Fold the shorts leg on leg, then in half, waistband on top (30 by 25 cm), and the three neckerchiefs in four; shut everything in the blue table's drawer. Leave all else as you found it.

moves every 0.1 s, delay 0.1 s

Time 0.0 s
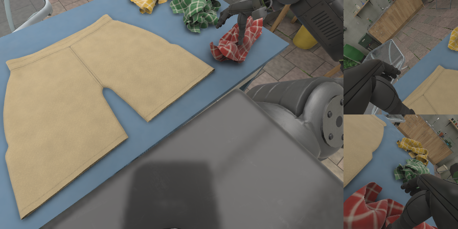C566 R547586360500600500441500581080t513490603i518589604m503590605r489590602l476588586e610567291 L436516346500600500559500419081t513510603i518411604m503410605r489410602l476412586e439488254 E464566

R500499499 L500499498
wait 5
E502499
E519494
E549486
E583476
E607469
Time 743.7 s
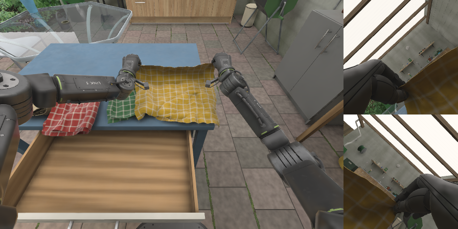C550 R549595404496560580497420560000t512537605i520542606m503541606r489538602l476540592e583600286 L463595402506560580496580440000t512466605i519459605m502461606r489462602l477460591e412554303 E500550

R500497475500498500500 L500497477500501500500
R500497474 L500497477e488495494
R500496473 L500497477500502500500e488495494
R500497473500499500500e508503489 L499497477e489494493
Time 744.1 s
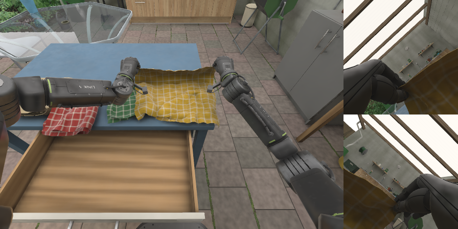C550 R549595396495560580496420560000t512537605i520542606m503541607r489538602l476540592e588602281 L463595394506560580495580440000t512466605i519459605m502461606r489462602l477460591e407552301 E500550

R499497473e515504485 L500498477500502500500
R499498474500498500500e515503485 L499498477
R499499474e515503485 L500499478500502500500
R499499474500498500500 L499499478500503500500
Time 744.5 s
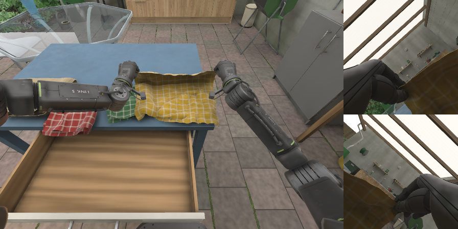C550 R549594387494560580495420560000t512537605i520542606m503541607r489538602l476540592e593604275 L463594387508560580494580440000t512466605i519459605m502461606r489462602l477460591e403551298 E500550

R500500474500498500500 L499500479500504500500
R499501475500497500500 L499500479
R499501476 L500500480500503500500e490499492
R499501476500498500500 L500501480500503500500e490498492
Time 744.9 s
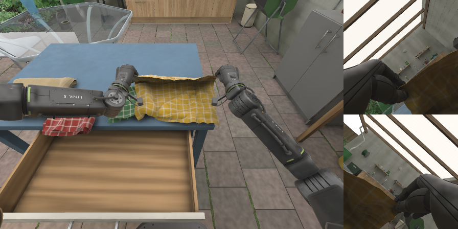C550 R549594379492560579494420560000t512537605i520542606m503541607r489538602l476540592e597604270 L463594380511560579492580440000t512466605i519459605m502461606r489462602l477460591e399551295 E500550

R500501477500498500500 L499501481500503500500e493499494
R500501478500498500500 L499501482500503500500
R499501479500498500500 L499501483500503500500
R499502480500498500500 L499502484500503500500e491508492
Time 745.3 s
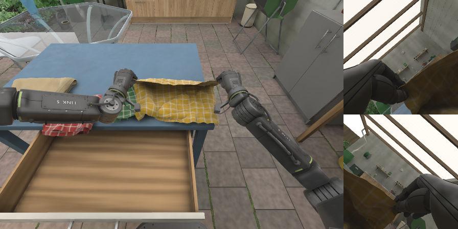C550 R548595371490560579492420560000t512537605i520542606m503541607r489538602l476540592e600605264 L463595374513560579490580441000t512466605i519459605m502461606r489462602l477460591e396551293 E500550

R499502481500498500500 L499502485e491509491
R500502482500498500500 L500502486500502500500e491511491
R500502483 L499501487500502500500e492507492
R499501485500498500500 L500502488500503500500e494503494
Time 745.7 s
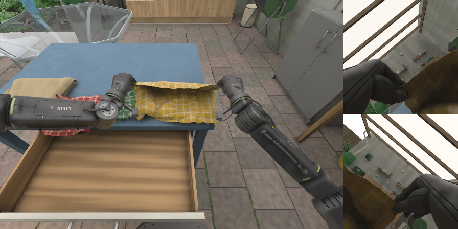C550 R548595365488560579491420560000t512537605i520542606m503541607r489538602l476540592e603605260 L463595370515560578488580441000t512466605i519459605m502461606r489462602l477460591e393554290 E500550

R499501487 L499501489
R500501489 L500501491
R500501492 L499500494
hold
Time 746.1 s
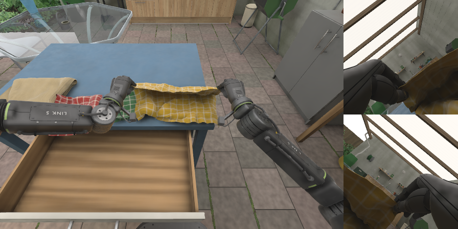C550 R548596361487560579490420559000t512537605i520542606m503541607r489538602l476540592e604605257 L462596366517560578487580441000t512466605i519459605m502461606r489462602l477460591e391554288 E500550

L500500498
hold
hold
hold
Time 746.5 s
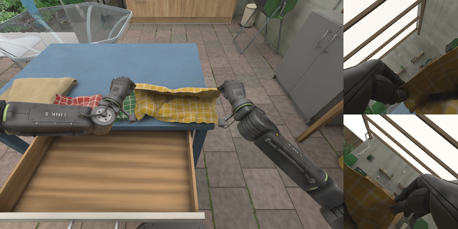C550 R548596361487560579490420559000t512537605i520542606m503541607r489538602l476540592e604605257 L462596366517560578487580441000t512466605i519459605m502461606r489462602l477460591e391554288 E500550

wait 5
R500500495500499500500 L500500496500501500500
R500501491500498500500 L500500492500502500500
R500502487 L499501488500503500500
R499503484499497500500 L499502486500503500500
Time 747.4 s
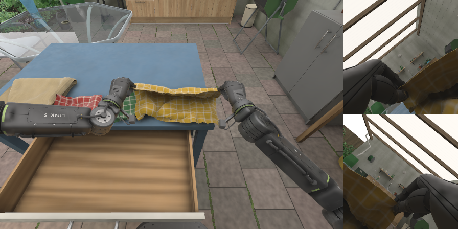C550 R548596359486560578489420559000t512537605i520542606m503541607r489538602l476540592e605605256 L462596365518560578486580441000t512466605i519459605m502461606r489462602l477460591e391554288 E500550

R499504483499497500500 L500503484500504500500
R500506482499496500500 L500505483499504500500
R500507481499496500500 L500506483499504500500
R500508480499496499500 L500506482499505500500
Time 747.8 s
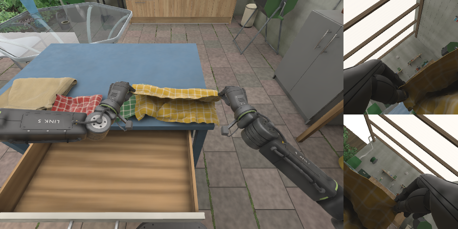C550 R547598353483561577487421560000t512537605i519542606m503541607r489538602l476540592e608604250 L462598359521561576483579441000t512466605i519459605m502461606r489462602l477460591e388555284 E500550

R499509481499496500500e508495485 L500507482499505500500
R499511482499496499500e507495485 L500507482499505500500e491509487
R499512483499496500500e506496485 L500508483499505500500
R499513483499496500500 L500509484499505500500
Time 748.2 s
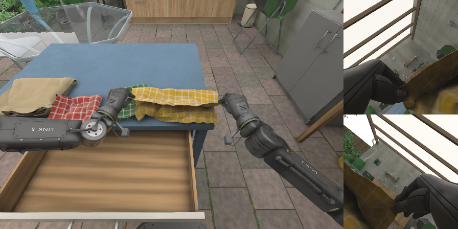C550 R547602347480562576484422560000t512537605i519542606m503541607r489538602l476540592e610602245 L462601353526562574480579441000t512466605i519459605m502461606r489462602l477460591e385558280 E500550

R499514485499496499500 L500509485499505501500
R499514486499496499500 L500510486499505501500
R500514488498496499500 L500510488498505501500
R500514489498496500500 L500510489498505500500
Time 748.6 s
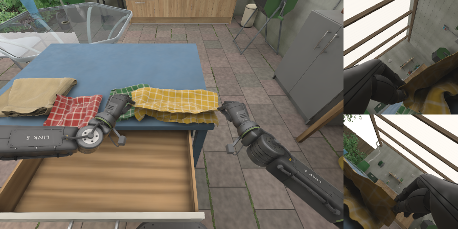C550 R547607343477563574480423560000t512537605i519542605m503541607r489538602l476540592e611602240 L463604349529563572476578442000t512466605i519459605m502461606r489462602l477460591e383559277 E500550

R500512491 L500508491499504500500
R499510492499498500500 L500507492499503500500
R499507495
L500502497
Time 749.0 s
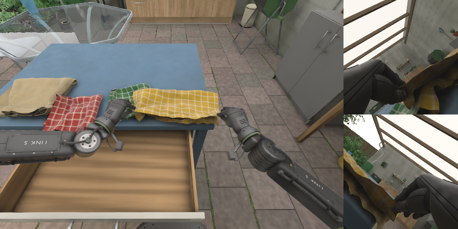C550 R546611340475564572479424561000t512537605i519542605m503541607r489538602l476540592e611602237 L463607346532564570474577442000t512466605i519459605m502461606r489462602l477460591e382560276 E500550

hold
hold
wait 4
R499503499500503500500 L500503498
R498507499500505500500 L500507496
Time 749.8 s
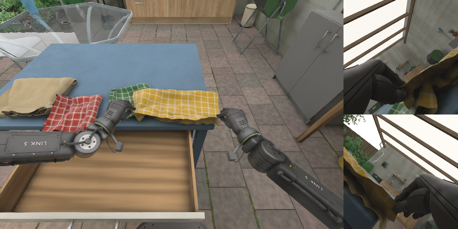C550 R546611340475565572479424561000t512537605i519542605m503541607r489538602l476540592e611603237 L463607346532564570473577441000t512466605i519459605m502461606r489462602l477460591e382560276 E500550

R497510499500508500500 L500510495
R497511499500508500500 L500510496
L500507497
hold
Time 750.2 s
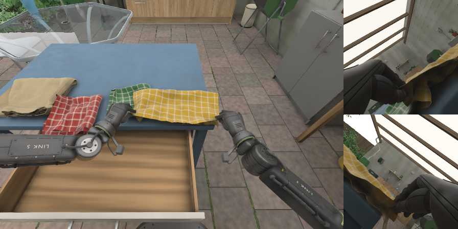C550 R546615340481565574484424563000t512537605i519542606m503541607r489538602l476540592e605609235 L463610345532564570474577441000t512466605i519459605m502461606r489462602l477460591e383562276 E500550

R500501499500502500500
hold
hold
hold
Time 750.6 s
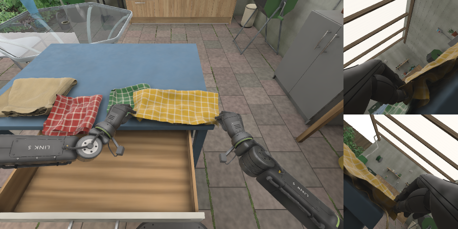C550 R546615340482565574485424563000t512537605i519542606m503541607r489538602l476540592e604609235 L463611345532564570473577441000t512466605i519459605m502461606r489462602l477460591e383562276 E500550

R500500499502500500500t502516494i497491496m501494497r500502501l500502500
R500500499503501500500t502504498i499501500m501503499r500508501l499507501
R500501499504502501500t501489499i499512500m501513499r499515501l499514501
R500501498505503501500t502485499i500515501m501516499r500516501l500519500
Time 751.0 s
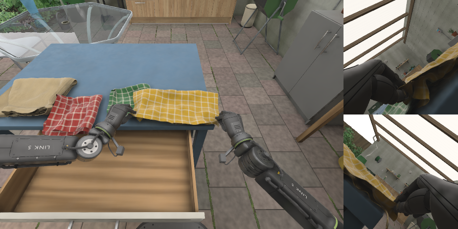C550 R546615340483563576486422561000t511535605i518545606m503546606r489545603l475547593e602611233 L463611345532564570473577441000t512466605i519459605m502461606r489462602l477460591e383562276 E500550

R500501498505504501500t502484499i499515498m500513499r501509500l501512499
R500502498505504501500t500491500i499508499m500506500r501507499
R500502498505503501500t500497500i500502500r500504499l501502499
R500502498504503501500
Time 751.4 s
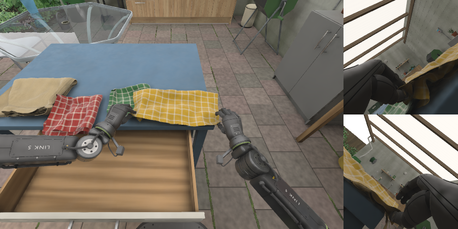C550 R546616340485558580489419557025t513521604i517558605m503558605r490557602l477559592e596616229 L463611345532564570474577441000t512466605i519459605m502461606r489462602l477460591e383562276 E500550

Ri500499500
hold
hold
hold
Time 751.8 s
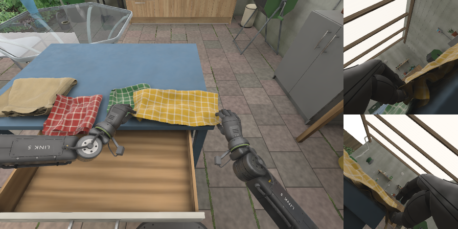C550 R546616340486556581491417556024t513521604i517557605m503558605r489558602l477560592e593618227 L463611345532564570474577441000t512466605i519459605m502461606r489462602l477460591e383562276 E500550

Re505498503
R500499499e511494506
Rt500498500i500502500m500501500r500502500l500502500e515491509
R500499496501500500500t500493500i500508500m500507500r500507500l500507500e512492504
R501499493501501500500t500487500i500513500m500512500r500512500l500512500
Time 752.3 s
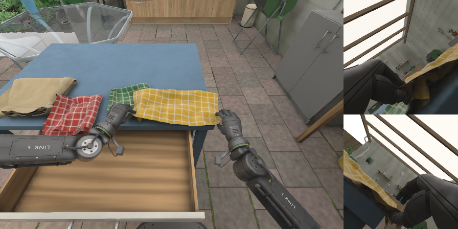C550 R546616340486556581491417556026t513520604i517559605m503559606r489560602l477561592e596616229 L463611345532564570474577441000t512466605i519459605m502461606r489462602l477460591e383562276 E500550

R501500490502501500500t500487500i500512500m500512500r500512500
R502500488502502500500l501505500
R501501487502502500500t500496500
R501501487502502500500
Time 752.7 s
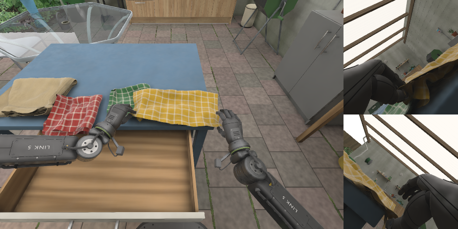C550 R546616337487555583492416554052t513507604i517572605m503572606r489572602l477572592e595616225 L463611345532564570473577441000t512466605i519459605m502461606r489462602l477460591e383562276 E500550

R500501489504502501500l500501500
R498503491505502501500
R497505493507502501500l500502500e464515478
R496509494507502501500e456516478
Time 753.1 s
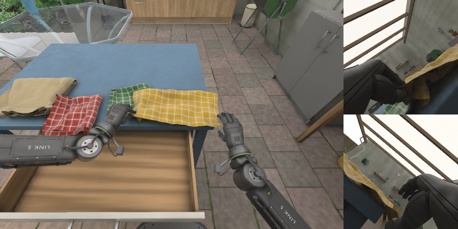C550 R546616333489551585493414551054t513506604i517572605m503572606r489573602l477573592e588619218 L463611345532564570473577441000t512466605i519459605m502461606r489462602l477460591e383562276 E500550

R497512496506502501500l500501500e459513482
R497512498505501501500e468510489
R497512501504501500500e486505499
R498510503504501500500e502501506
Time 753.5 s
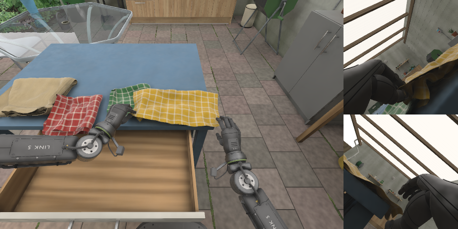C550 R545620333490545589495411545054t513506604i517572605m503572606r489573602l477575592e577623214 L463611345532564570474577441000t512466605i519459605m502461606r489462602l477460591e383562276 E500550

R499508504504501500500
R499507504
R500505502502500500500
hold
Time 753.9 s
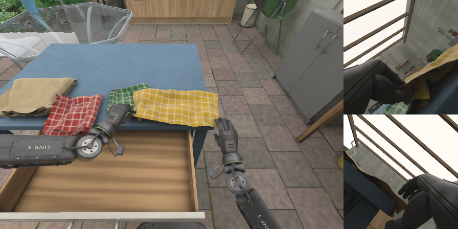C550 R544623334491542591496409541054t513506604i517572605m503572606r489573602l477575592e580622217 L463611345532564570473577441000t512466605i519459605m502461606r489462602l477460591e383562276 E500550

hold
hold
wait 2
R499499502t500499500i500502500m500502500r500502500l500501500
R499499506t500495500i500505500m500505500r500505500l500504499
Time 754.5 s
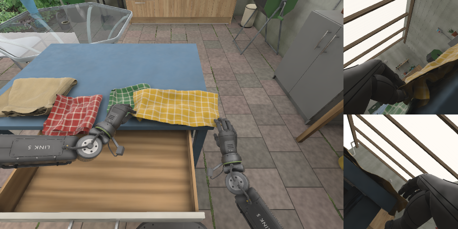C550 R544623334491541591496409541054t513506604i517572605m503572606r489573602l477575592e581622218 L463611345532564570474577441000t512466605i519459605m502461606r489462602l477460591e383562276 E500550

R498498509i500505500m500505500
R498498512t500497500
R498498513
R499499514
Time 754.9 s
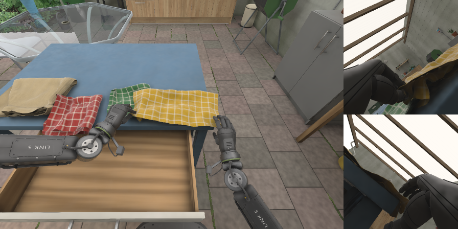C550 R543623338491541591496409541063t513501604i518577605m503577606r489578602l477579590e578624221 L463611345532564570474577441000t512466605i519459605m502461606r489462602l477460591e383562276 E500550

R500499514
R500499513
R500499512
R500499509
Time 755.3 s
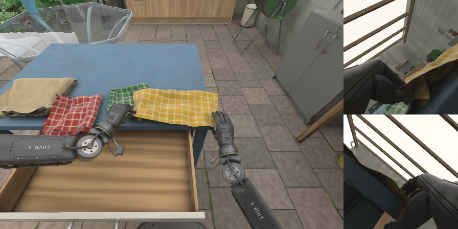C550 R543623343491541591496409541063t513501604i518577605m503577606r489578602l477579590e577625225 L463611345532564570474577441000t512466605i519459605m502461606r489462602l477460591e383562276 E500550

R500499506
hold
hold
hold
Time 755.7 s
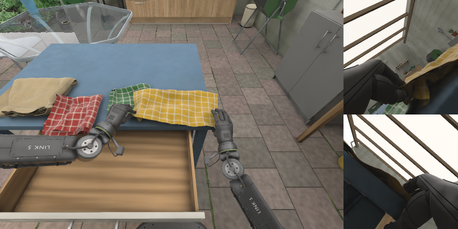C550 R543623345491541591496409541064t512500604i518577605m503577606r489578602l477579590e577625226 L463611345532564570474577441000t512466605i519459605m502461606r489462602l477460591e383562276 E500550

R502499499
R504498499
R505497499
R506496500
R505495499
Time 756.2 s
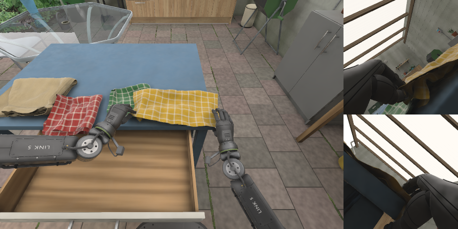C550 R544622345491541591496409541064t512501604i518577605m503577606r489578602l477579590e577625226 L463611345532564570474577441000t512466605i519459605m502461606r489462602l477460591e383562276 E500550

R505493499e492502497
R503491499e489503496
R503490499
R502489499
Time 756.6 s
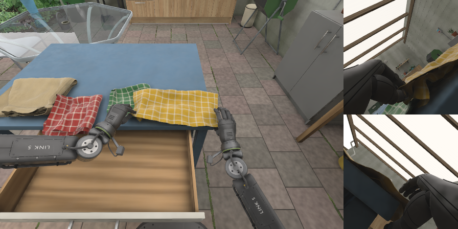C550 R545620345491541591496409541064t513501604i518577605m503577606r489578602l477579590e575626225 L463611345532564570474577441000t512466605i519459605m502461606r489462602l477460591e383562276 E500550

R502490499
R502490499
R502490500e484504498
R501490500e494502501
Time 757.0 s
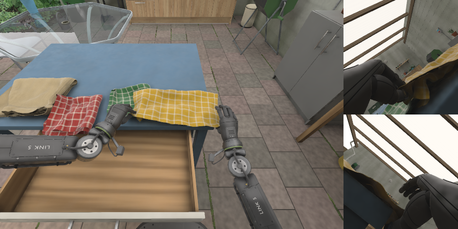C550 R546617345491541591495409541064t513501604i518577605m503577606r489578602l477579590e569627224 L463611345532564570474577441000t512466605i519459605m502461606r489462602l477460591e383562276 E500550

R501491499e506499503
R501493499e513498504
R501495499
R501496499
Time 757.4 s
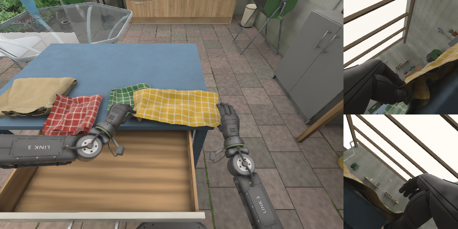C550 R546614345491541591496409541064t513501604i518577605m503577606r489578602l477579590e572627224 L463611345532564570474577441000t512466605i519459605m502461606r489462602l477460591e383562276 E500550

hold
hold
hold
hold
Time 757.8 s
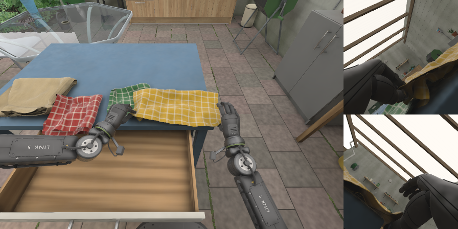C550 R546613345491541591496409541064t513501604i518577605m503577606r489578602l477579590e573626225 L463610345532564570474577441000t512466605i519459605m502461606r489462602l477460591e383562276 E500550

R500500499t500505500i500495500m500495500r500495500l500491501 Lt502486494i498507497m501503497r500498500l500499501
R500501498 Lt502496498i499498500m501495499r500492501l498494501
Rt500505500i500495500m500495500r500495500l500493501 Lt501508499i500487501m500487500r499487501l499486501
R500502497t500505500i500495500m500495500r500495500l500494500 Lt501512500i500484501m500485500r500487500l500486500e499504497
Rt500505500i500495500m500495500r500495500l500494500e496500498 L500499499t501513500i499484499m501487499r501492499
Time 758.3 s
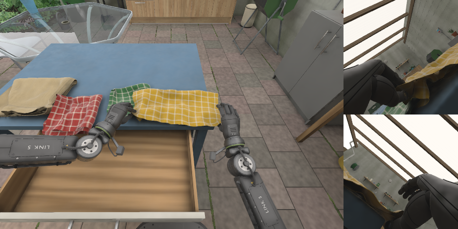C550 R546614344491541591496409541052t513507604i517571605m503571606r489571602l477568592e572626224 L463610345532564570474577441009t512471604i518450606m502449606r489450603l476448593e383562276 E500550

R500502497t500505500i500495500m500495500r500495500e501499498 Lt500507500i499493499m501493499r501493499l501494499
R501502497t500505500i500495500m500495500r500495500l500495500e507498500 Lt500502500m501498500
R501502497t500504500i500495500m500494500r500495500l500494500e509498500
R501502498t500504500i500495500m500494500r500495500l500495500e507498500 Ll500499500
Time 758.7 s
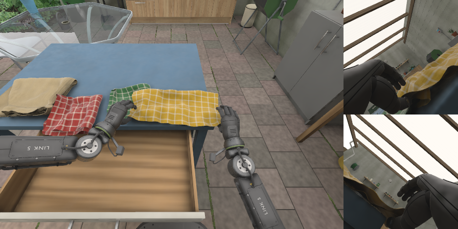C550 R546615344491541591496409541039t513513604i517565605m503564606r489565602l477561592e573626223 L463611345532564570473577441023t512478604i517443605m504443605r490443602l477442592e382563275 E500550

R500502498t500504500i500495500m500494500r500495500l500495500e504499500 L500499499
R500502498t500504500i500495500m500494500r500495500l500495500e502499499
R500502497t500504500i500495500m500494500r500495500l500495500e502499499
R500502497t500505500i500495500m500494500r500495500l500495500
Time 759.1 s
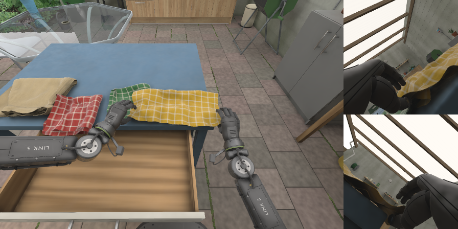C550 R546615343491541591496409541029t513517604i517559605m503558606r489559602l477555592e574626223 L463611345532564570474577441022t512478604i517443605m504443605r490443602l477442592e382563275 E500550

R500502497t500505500i500495500m500494500r500494500l500495500 L500499499
R500502497t500505500i500495500m500494500r500495500l500495500
R501502498t500505500i500495500m500494500r500494500l500495500
R501502498t500505500i500494500m500494500r500494500l500495500 L500498500
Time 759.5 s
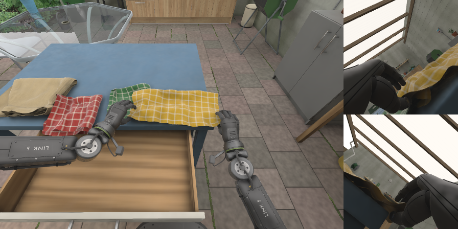C550 R546616342491541591496409541015t513523605i517552606m503549606r489552602l477548592e575625223 L462610345532564570474577441022t512478604i517443605m504443605r490443602l477442592e382563275 E500550

R500502498t500505500i500494500m500494500r500494500l500495500
R500502497t500505500i500494500m500494500r500494500l500495500
R500502497t500505500i500494500m500494499r500494500l500495500 L500499499
R500502497t500506500i500494499m500494499r500494500
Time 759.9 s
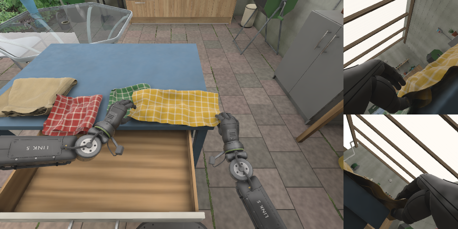C550 R546617342491541591496409541002t513529605i517545606m503542606r489544603l476542592e576625222 L462610345532564570474577441022t512478604i517443605m504443605r490443602l477442592e382563275 E500550

R500502497t500506500i500493498r500494499
R501502497t500506500
R501502498t500508499
R500502498t500510497m501496499r500499500 L500499499
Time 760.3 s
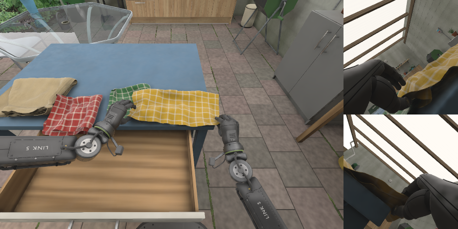C550 R546618341491541591496409541000t513531606i518542606m503540606r489538602l476540592e577624222 L462610345532564570474577441022t512478604i517443605m504443605r490443602l477442592e382563275 E500550

R500502498t501516494i499493497m501495497
Rt501520492i499490496m501493496
hold
hold
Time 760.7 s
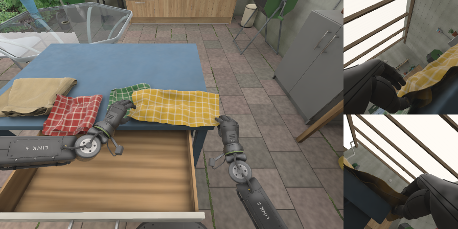C550 R546619341491541591496409541000t513531606i519542606m504540606r489538602l476540592e578624222 L462610345532564570474577441022t512478604i517443605m504443605r490443602l477442592e382563275 E500550

hold
L495498491t500503500i500497500m500497500r500496500l500496500
L490497483t500509500i500491500m500491500r500491500l500491500
L488494481500501502500t500512500i500489500m500489500r500489500l501491500
L490490486499502503500t500509500l501494500
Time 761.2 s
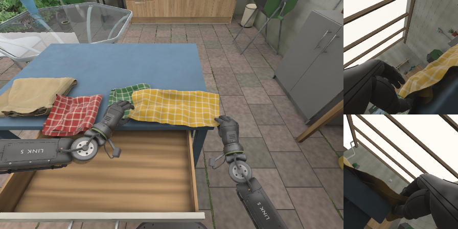C550 R546619341491541591496409541000t513531606i519542606m504540606r489538602l476540592e578624222 L460609341532564570473576441038t512485604i517435605m504435605r490435602l477434592e379563270 E500550

L494483494499504506500l500495500
L497476501498505508500
L499472505498506509500
L501471507497507510500
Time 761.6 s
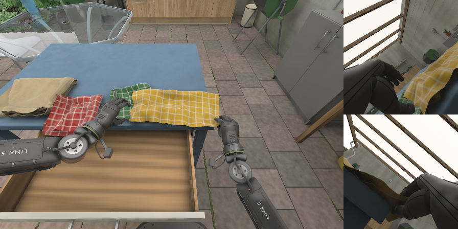C550 R546619341491541591496409541000t513531606i519542606m504540606r489538602l476540592e578624222 L458603341530568567464573442046t512490604i517432605m504432605r490431602l477429592e377558265 E500550

L503476509497508511500
L504481510497508511500
L507486513497508512500
L510489514497508512500
